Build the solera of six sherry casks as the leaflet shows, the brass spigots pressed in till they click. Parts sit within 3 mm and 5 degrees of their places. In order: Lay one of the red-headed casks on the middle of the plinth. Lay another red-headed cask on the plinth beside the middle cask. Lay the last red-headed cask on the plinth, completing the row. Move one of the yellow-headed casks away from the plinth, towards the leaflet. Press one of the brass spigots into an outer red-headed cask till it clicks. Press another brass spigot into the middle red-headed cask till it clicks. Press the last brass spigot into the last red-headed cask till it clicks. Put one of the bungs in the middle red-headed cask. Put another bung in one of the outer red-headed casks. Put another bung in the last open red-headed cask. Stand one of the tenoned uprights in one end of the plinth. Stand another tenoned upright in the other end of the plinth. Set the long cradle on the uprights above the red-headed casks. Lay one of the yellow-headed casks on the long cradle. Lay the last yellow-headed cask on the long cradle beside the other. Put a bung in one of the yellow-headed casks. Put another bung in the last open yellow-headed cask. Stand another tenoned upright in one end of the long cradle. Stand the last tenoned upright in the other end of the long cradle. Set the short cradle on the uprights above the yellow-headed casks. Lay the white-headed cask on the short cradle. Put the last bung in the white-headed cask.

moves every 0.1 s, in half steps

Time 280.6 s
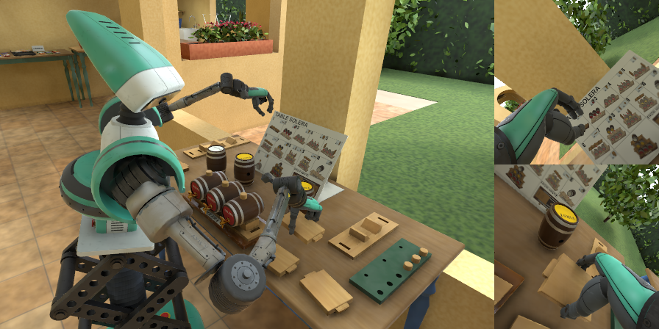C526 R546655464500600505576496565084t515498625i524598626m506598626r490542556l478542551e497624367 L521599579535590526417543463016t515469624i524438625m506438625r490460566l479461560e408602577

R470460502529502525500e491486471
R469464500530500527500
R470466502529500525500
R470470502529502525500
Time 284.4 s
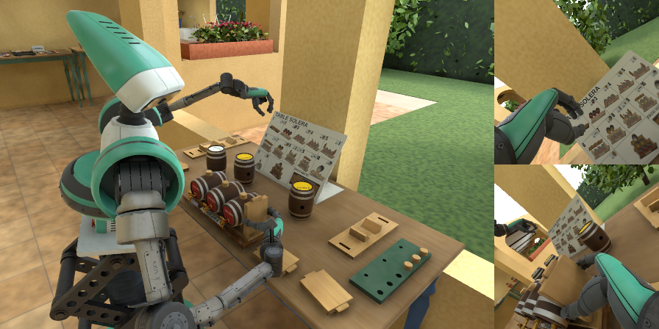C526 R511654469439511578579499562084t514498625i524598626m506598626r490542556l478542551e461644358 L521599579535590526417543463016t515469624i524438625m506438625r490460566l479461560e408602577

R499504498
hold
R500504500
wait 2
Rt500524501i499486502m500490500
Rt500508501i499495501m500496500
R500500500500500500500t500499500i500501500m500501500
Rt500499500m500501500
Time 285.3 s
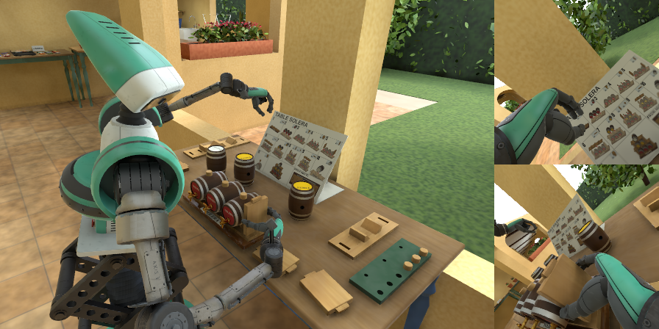C526 R511654469439511578579499562088t516496625i524599626m507599626r490543556l478542551e461644358 L520599579535590526417543463016t515469624i524438625m506438625r490460566l479461560e408602577

Rt500499500i500502500m500502500
Rt500499500i500502500m500502500
Rt499495499i499505499m500506500r500499501l500499501
Rt499494499r500500503l500500503
R502498499m499504500r500499504l500499504
R503496495r500498507l501498506
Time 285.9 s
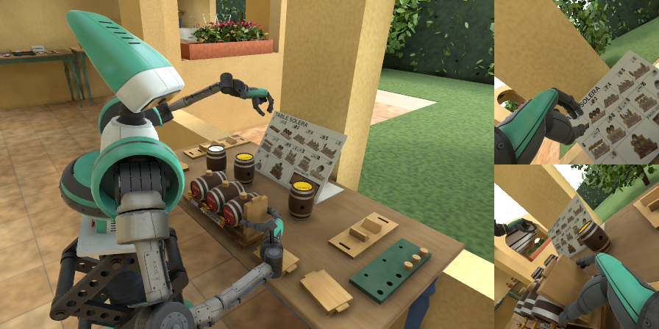C526 R511654469439511578579499562096t515489623i524605625m507605626r490542559l478542554e461644358 L520599579535590526417543463016t515469624i524438625m506438625r490460566l479461560e408602577

R509492489t500499500i500501500m499501500
R513490484r500499504l500499502
R517488480r500500502l500500502
R517486477r500500502
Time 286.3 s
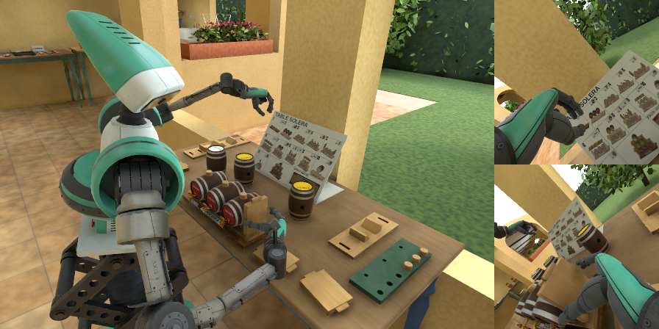C526 R513652466439511578579499562096t515488623i524604625m506606626r490540564l478539558e462643357 L520599579535590526417543463016t515469624i524438625m506438625r490460566l479461560e408602577

R513488481
R510490487
R506496492
hold
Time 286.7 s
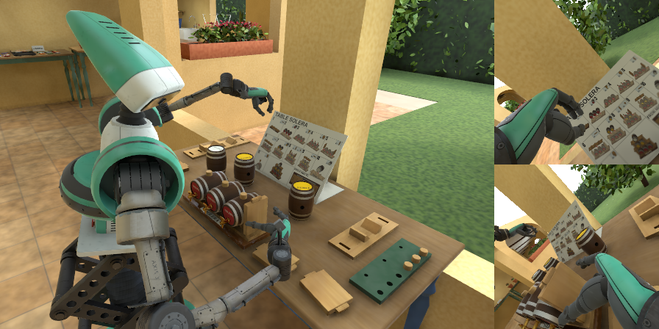C526 R516650463439511578579499562096t515488623i524604625m506606626r490540566l478540559e462642356 L520599579535590526417543463016t515469624i524438625m506438625r490460566l479461560e408602577

hold
R500498500
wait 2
Li500499500
Lt500508502i501489501m500496501r500500501
Lt499529502i501466499m500479502r499498515l500500505
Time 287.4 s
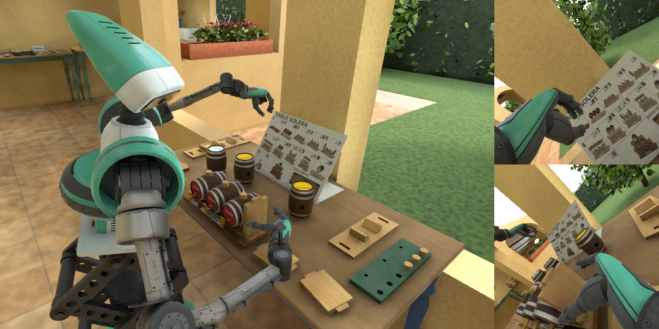C526 R516650463439511578579499562096t515488623i524604625m506606626r490540566l478540559e462642356 L520599579535590526417543463024t515472625i524432626m506435626r490460567l479461560e408602577

Lt499549495i500446489m499453495r496476541l499493529
Lt500553486i499446481m498442485r494436545l494459545
Lt501542481i496465483r498419525l489422525
Lt501523484i497483489r499435502l491421495
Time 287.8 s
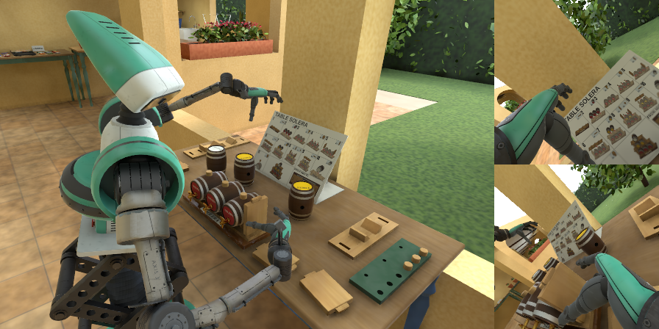C526 R516650463439511578579499562096t515488623i524604625m506606626r490540566l478540559e462642356 L521599579535590526417543463096t515531612i523373609m505377613r486392614l471406604e408602577

Lm499490493r503466490l494451479
Lr501486492l501485487
L499498498t500501499l501496495
L492490494
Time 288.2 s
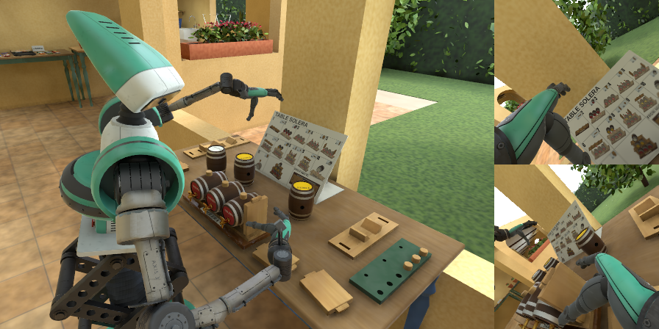C526 R516650463439511578579499562096t515488623i524604625m506606626r490540566l478540559e462642356 L520599579535590526417543463096t515536606i522370607m504370608r487370604l470378587e408602577

L482480489498500501500
L469466479
L460452471
L452442465498500501500
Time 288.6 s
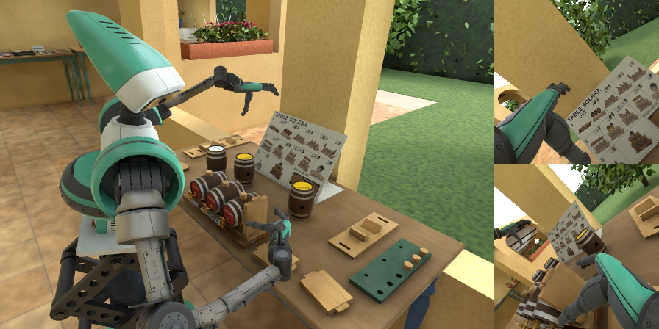C526 R516650463439511578579499562096t515488623i524604625m506606626r490540566l478540559e462642356 L514591574535590526417542463096t515536606i522370607m504370608r487370604l470377586e406599577

L448440460t500497503i500503503m500503503r500502503l501503504
L449440462498500501500t500492507i500509507m500508507r500508508l502508509
L455446465498500501500t500488510i500513510m500512510r500511510l502512511
L467460473t500489508i500513509m500512509r500513509l501512510
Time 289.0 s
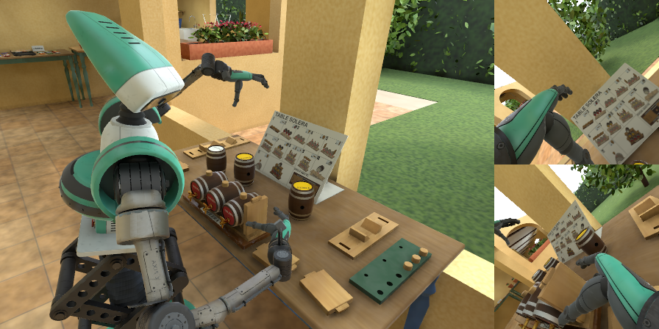C526 R516650463439511578579499562096t515488623i524604625m506606626r490540566l478540559e462642356 L504579566534591525417542462096t515528614i521380615m504379616r487378612l472387596e405595578

L477472483498500501500t500492505i500511508m500513508r500513509l500504504
L488486492t500495502i500509506m500506503r500506504l500504503
Lt500496502i500504503m500505503r500505503
L500500500t500496502i500504502m500503502r500503502
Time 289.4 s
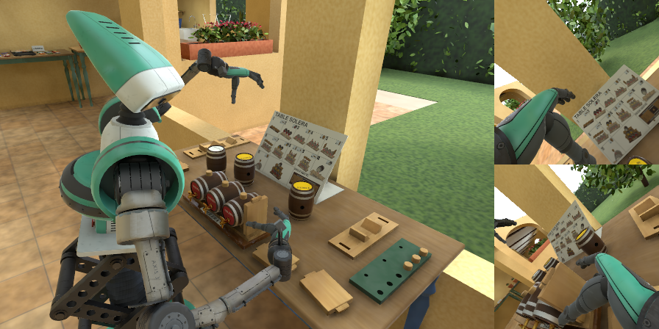C526 R516650463439511578579499562096t515488623i524604625m506606626r490540566l478540559e462642356 L501577565534591524417541462096t515520618i521389622m504388622r487388619l472392600e405594578

Lt500495503
Lt500494502i499507503m500503501r500502501
Lt500503499i500501501m500501501
L498504501500502503500t500498500i500501500m500501500
